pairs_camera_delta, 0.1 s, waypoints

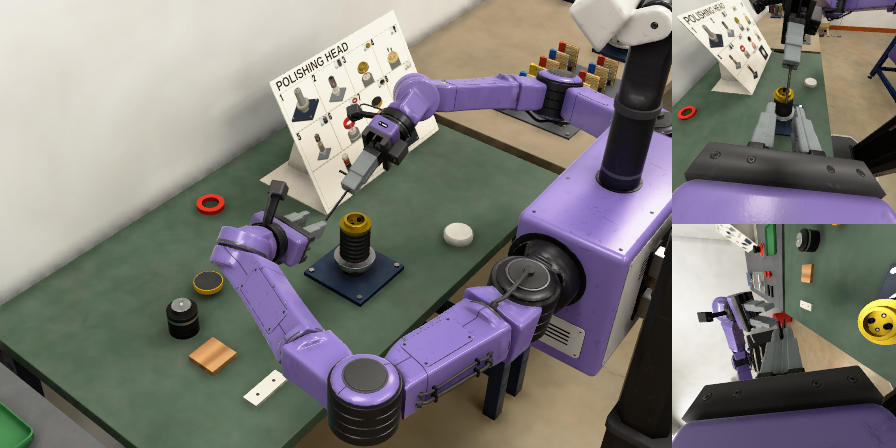R 27 -69 1621, -57 77 -28, 12 42 90, 3. L -44 2 1559, 48 -20 86, 81 49 -33, 25. Base. Camera 1215, 1 -78 -63

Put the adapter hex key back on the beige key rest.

R: position x=+0 y=+1 z=+0 rotation rx=-0.1 ry=+0.0 rz=+0.0 grip=-3 | L: position x=+30 y=-22 z=+28 rotation rx=-0.3 ry=+0.0 rz=-0.6 | base forward=+0 left=+0 turn_left=+0.0
